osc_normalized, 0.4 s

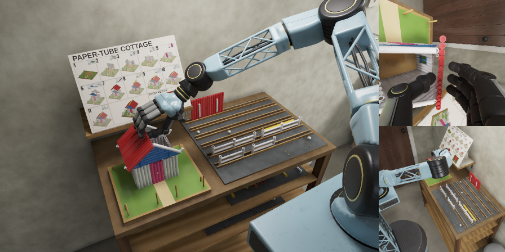R 707 279 230, 5 80 -60, 3 60 80, 25, tips 0 -26 176, 30 23 178, 0 23 178, -30 23 178. Base. Camera -77 489 870, 70 -35 -62, -47 -88 -3

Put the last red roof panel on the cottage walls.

[0.076, -0.314, 0.156, -0.171, -0.150, 0.183, 0.67, 0.000, 0.000, 0.000, 0.000, 0.000, 0.000, 0.000, 0.000, 0.000, 0.000, 0.000, 0.000, 0.000, 0.000, 0.000]
